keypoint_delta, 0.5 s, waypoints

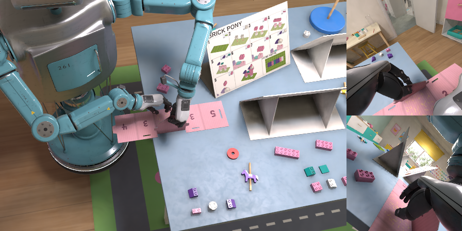R 6 1314 821, 35 93 7, 91 -36 19, 26, tips 13 24 125, 21 65 125, 4 65 125. L 49 1251 740, -31 93 19, -20 -26 94, 0, tips 17 -39 124, 27 -49 124, 4 -52 124. Base. Camera 1363, 4 86 52, 100 -4 0

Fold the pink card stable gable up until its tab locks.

R376486457534491507522485505t502505499i500499500m500500500 L500507500499499504499499504t503473488i493514494m501506497 B500500500
